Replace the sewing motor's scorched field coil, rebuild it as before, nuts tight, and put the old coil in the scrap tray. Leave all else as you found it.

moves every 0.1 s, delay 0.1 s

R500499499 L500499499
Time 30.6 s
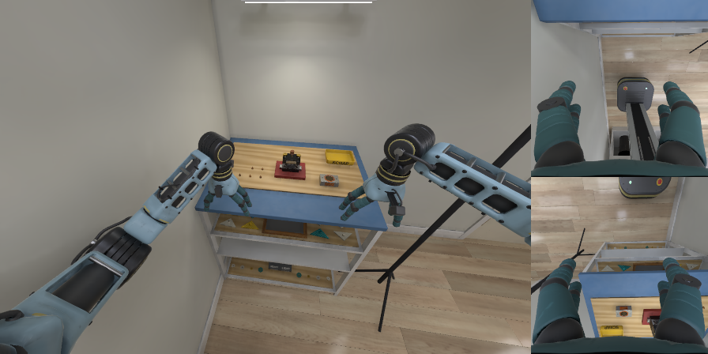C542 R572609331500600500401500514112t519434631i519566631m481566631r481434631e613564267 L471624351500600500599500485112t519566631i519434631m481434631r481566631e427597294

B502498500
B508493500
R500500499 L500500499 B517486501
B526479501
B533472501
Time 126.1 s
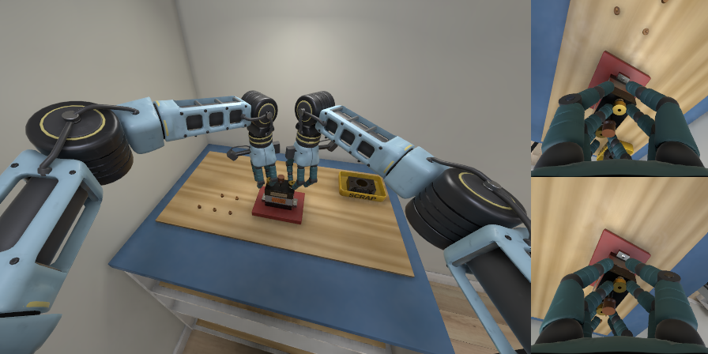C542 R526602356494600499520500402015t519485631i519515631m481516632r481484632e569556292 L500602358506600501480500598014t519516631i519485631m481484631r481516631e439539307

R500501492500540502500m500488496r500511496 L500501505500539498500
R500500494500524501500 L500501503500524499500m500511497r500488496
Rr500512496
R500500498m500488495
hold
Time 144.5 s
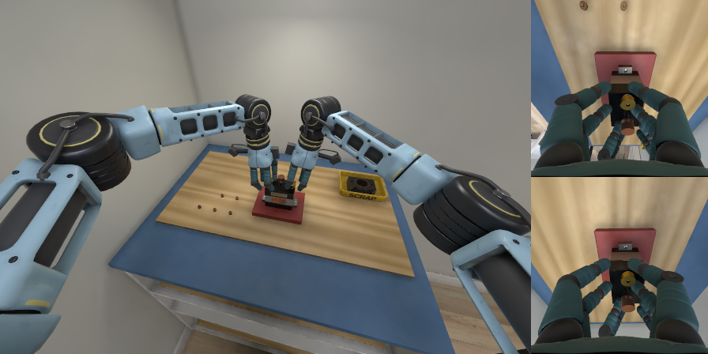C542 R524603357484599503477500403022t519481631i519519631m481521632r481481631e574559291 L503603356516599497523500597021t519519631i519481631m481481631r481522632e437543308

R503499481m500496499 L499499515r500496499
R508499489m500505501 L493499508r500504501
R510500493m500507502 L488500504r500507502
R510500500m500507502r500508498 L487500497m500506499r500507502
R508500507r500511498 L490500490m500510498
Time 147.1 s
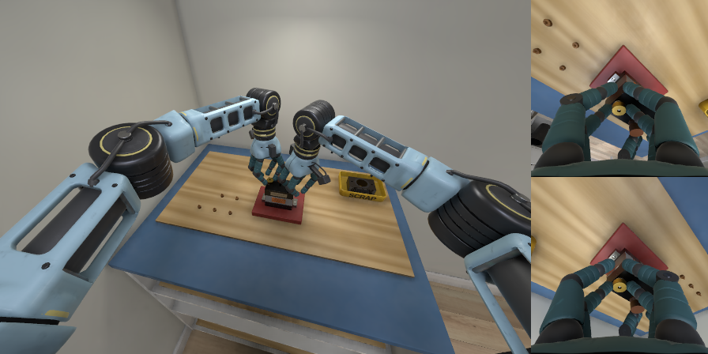C542 R524603350495599510410500456009t519486630i519512629m481517631r481483631e579560290 L503603363505599489590500544008t519513630i519489629m481483631r481517631e452548308

R499499498500509500500t500509496i500487494m500481492r500519492 L501499499501509500500t500491496i500513494m500520491r500481492
Rt500506497
Rt500501499i500497499m500485494r500515494 Li500507497m500519492
Rt500495502i500507503m500495498r500505498 Lt500502501i500498501m500511496r500490496
Rt500494502i500509503m500497499r500503499 Lt500506503i500492504m500505499r500496499
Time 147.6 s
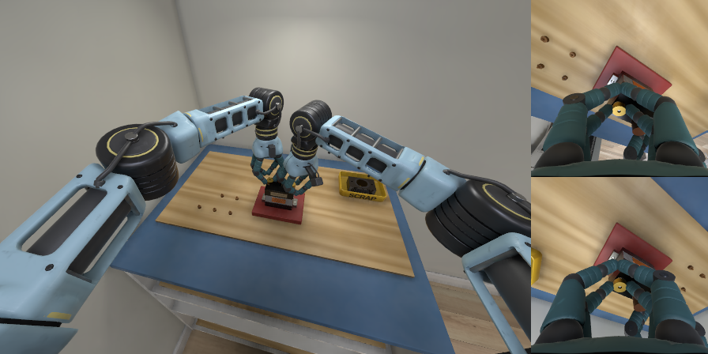C542 R523603350497599510405500468000t519491628i519504626m481517630r481484631e578560290 L503603363503599490595500532000t519508627i519495626m481484631r481516630e454548308

R500499499500497500500t500493502i500510503m500498499r500502499 L499499498500497500500t500507503i500491504m500503499r500498499
R501499499500492500500t500493502i500510503m500501500r500499500 L498499498500492500500t500508502i500489503m500500499r500501500
R504499501500476500500t500493501i500509502m500503500r500496500 L496499496500476500500t500508501i500490502m500497500r500504500
R506500502500460500500t500495501 L494499495500460500500t500506501i500492501m500497500
R507500504500447500500r500497500 L492499492500447500500i500495501r500504501
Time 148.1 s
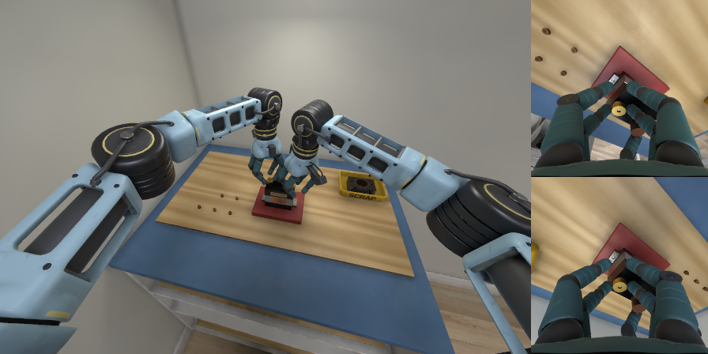C542 R524603350495599509411500454020t519481631i519517631m481519631r481481631e578560290 L503603363505599491589500546019t519518630i519483630m481481631r481518631e452548308

R507500506500442500500 L492499491500442500500r500502500
R506499507500440500500 L493499490500440500500e473489498
R504499508500440500500i500501500 L495499489500440500500
R502499508500440500500 L497499488500439500500
R501499509501440500500 L499500488500439500500
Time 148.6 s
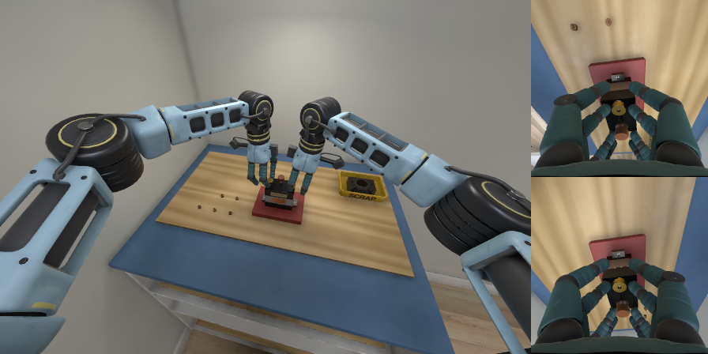C542 R526603353490599502473499404024t519480631i519520631m481520631r481479631e577559290 L500603360510600498527500596024t519520631i519480631m481480631r481521631e441544308

R499499509501439500500 L501500488500439499500
R498499509501440500500 L502499489499440499500
R497500507501445500500 L503499490499445499500
R496500505501452500500 L504499491499452500500
R497499503501467500500 L503499494500467500500
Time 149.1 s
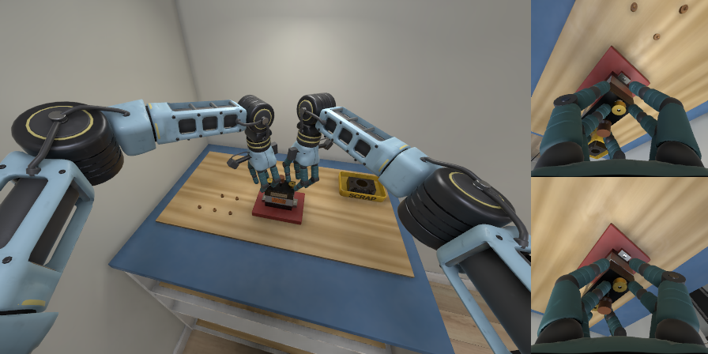C542 R526603357491599494553499415025t519480631i519520631m481521631r481479631e566556292 L501603356509599506446500584024t519520631i519480631m481479631r481521631e435539307

L502499496
R500499499
R501500498500498500500
hold
hold
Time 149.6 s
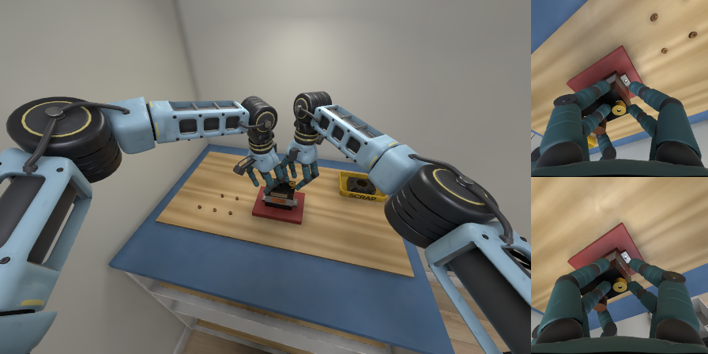C542 R525603358493599492571500429025t519480631i519520631m481521631r481479631e560555292 L501603355507599508429500571024t519520631i519480631m481479631r481521631e436538306

hold
R500499497500502500500t500504500i500496500m500496500r500505500 L500500499500502500500t500495500i500505500m500505500r500496500
R501499496501505500500 L501500499500504500500
R501499496501507500500t500504500i500496500 L500500499500506500500t500495500
R502500496500510500500t500504500i500496500m500501500r500505500 L500500499500509500500t500497500i500504500m500499500r500496500
R502500495500518500500t500501499i500497499m500497499r500504498 L498500501500517500500t500499500i500501500m500501500r500499500
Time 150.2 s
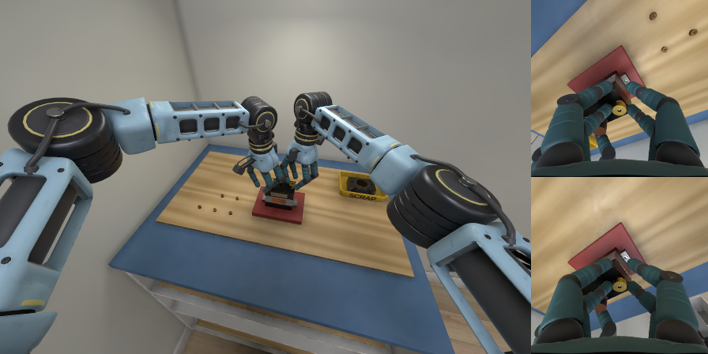C542 R525603358493599493568500427018t519483631i519517631m481518631r481482631e562555292 L502603355508599507432500573015t519516631i519484631m481482631r481518631e436538306

R504500494500528500500t500505498i500492497m500491497r500510496 L497500503500528500500t500497499i500505498m500507498r500494498
R505500491500542500500t500508496i500486494m500483494r500517493 L497499505500542501500t500493497i500511495m500514495r500488495
R505499489500553501500t500510496i500484493m500481492r500519492 L498499507500553501500t500488495i500518492m500521491r500481492
R503499488500560501500t500507497i500489495e527510496 L499499509500560500500i500515493
R501499487500563501500m500483493e523511496 L500499510500564500500t500495498i500509496
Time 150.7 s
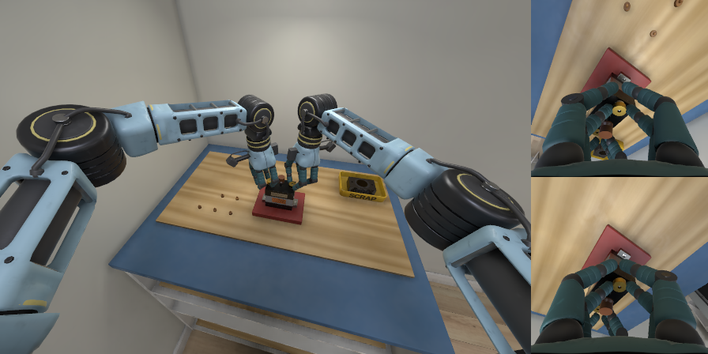C542 R526603356491600497531500405000t519491628i519505627m481516630r481484631e571557292 L501603357509600503469500595000t519508629i519494627m481484631r481516630e436541307

R499499487499564500500t500497501i500503501m500492497r500510496 L502499509501565500500t500501500i500499500m500510496r500492497
R497499487499565500500t500493503i500509504m500498500r500504499 L504499509501565500500t500505502i500493503m500504499r500498500
R495499488499565500500r500504499 L506499508501564500500
R494499489500564500500t500498501i500504502m500495498r500507498 L507500507500563500500t500502500i500497501m500508497r500494498
R493500492500559500500t500505498i500493497m500487495r500515494 L507500505500558500500t500495498i500507497m500516494r500487495
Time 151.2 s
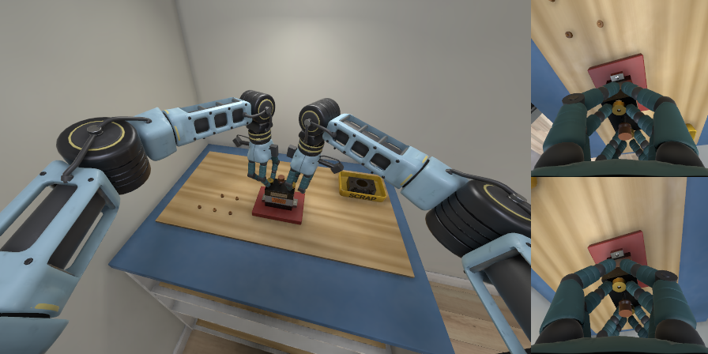C542 R526603352492599506444501417007t519487630i519510629m481517631r481482631e579560290 L501603361508599494556501583003t519511630i519491629m481483631r481517631e444546308

R493500494500550500500t500509496i500487494m500482492r500520492 L507500503500550499500t500491496i500513494m500521491r500482492
R494500496500534501500r500519492 L505499502501534499500
Ri500493496 Lt500495498i500508496r500483493
Rt500501500i500499499m500487495r500514494 Lt500501500i500499500m500511496r500492497
Rt500494502i500508503m500497499r500504498 Lt500506502i500493502m500505498r500498499
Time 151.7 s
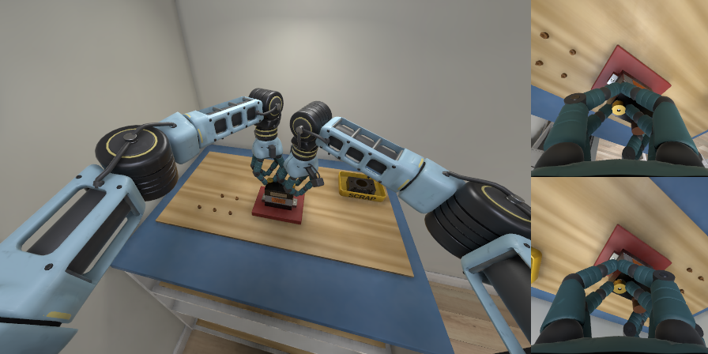C542 R523603350497599510406500467000t519492627i519504626m481516630r481485630e578561290 L503603363503599490594500534000t519507628i519495627m481483631r481515630e454549309

Ri500509503m500498499r500503499 L499500499500500500500
Rt500495502i500508503 Lt500502501i500497501m500509497r500495498
Rt500502500i500498500m500491497r500511497 Lt500494498i500507497m500516494r500487495
Rt500508497i500489495m500483494r500518493 Lt500490496i500513494m500521491r500482493
Rt500509496i500487494m500482493r500519492 L500499499i500512495
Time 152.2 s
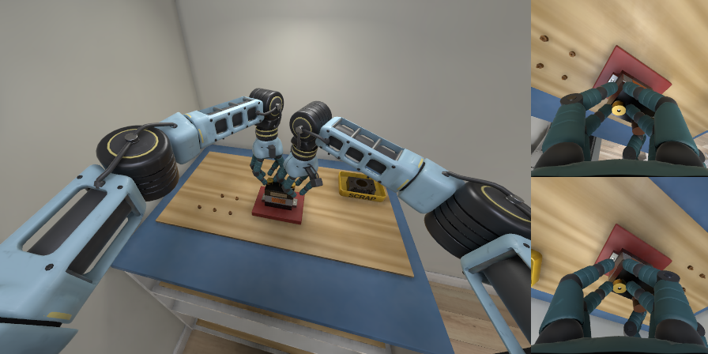C542 R523603350497599510405500468009t519486630i519512629m481517630r481484631e578561290 L503603363503599490595500532004t519511629i519491628m481483631r481516630e454549308

Rt500506497 Lt500495498m500520492r500483493
R500499500t500499500i500498499m500487495r500514494 Lt500500499i500502499m500515494r500488495
Rt500491502i500509503m500498499r500502498 Lt500509502i500490503m500504498r500498499
R500498500t500485504i500519505m500507501r500493501 L499498499t500517503i500481504m500494500r500508501
Rt500485503i500520505m500509501r500491501 Lt500517503i500480504m500492500r500510501
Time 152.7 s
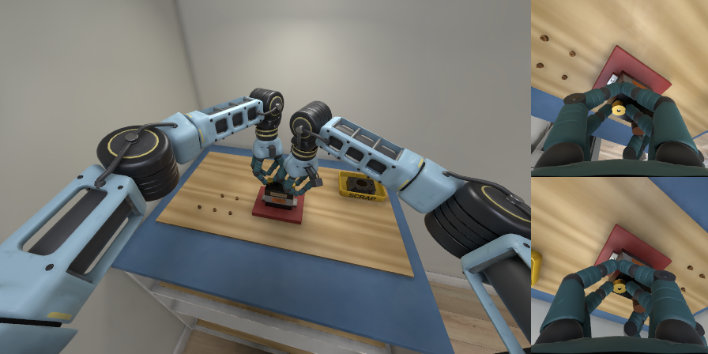C542 R523603350497599510405500468000t519490628i519505626m481516630r481484631e578561290 L504603363503599490595500532000t519509628i519494627m481483631r481516630e454549309

Rm500510501r500490501 Lm500492500r500510501
R500498499m500506500r500494500 L500498498t500504500i500493501m500495500r500506500
R501493499500496500500i500503500m500502500r500498500 L499493497500496500500m500498500r500502500
R502486499500491500500 L498485497500491500500
R503477499500485500500 L496477497500485500500
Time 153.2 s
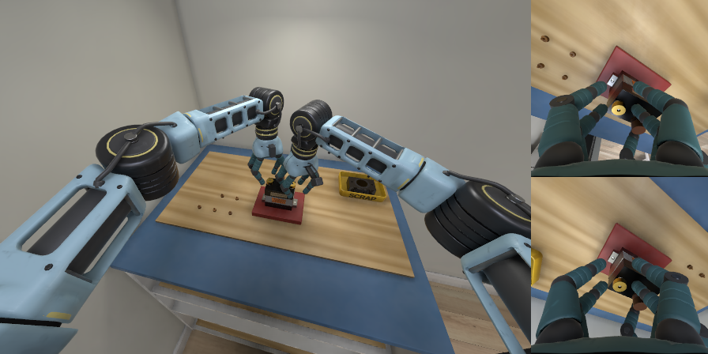C542 R523602350497599510405500467033t519475631i519525631m481526631r481474631e578560290 L504603363503599490594500533034t519525631i519475631m481475631r481526631e454548308

R504471499500481500500 L495471497500481500500
R507468498500478500500 L491469495500478500500
R511468496500477500500 L487468494500477500500
R515469494500477500500 L482469494500477500500e480481497
R517470492500477500500 L479470494500477500500
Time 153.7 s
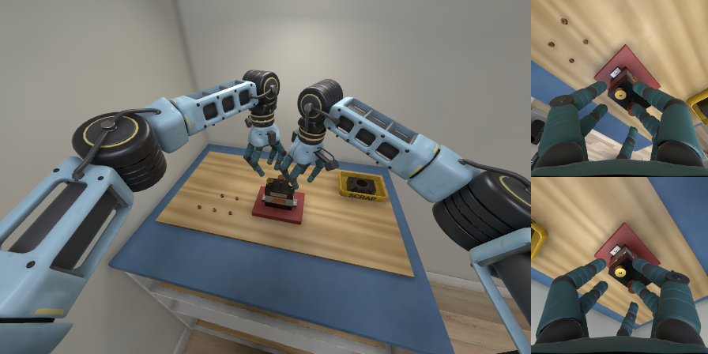C542 R525591350494599509417500444034t519475631i519525631m481525631r481475631e579555290 L501592362506599492583500556034t519525631i519475631m481475631r481526631e449543308

R519471491500477500500 L478471493500477500500
R520472490500476499500 L477471493500477500500
R520472490500476499500e512481494 L477471493500477500500
R519472491500477500500e512477493 L477472493499477500500
R518474492500480500500e511476492 L480475493499479500500
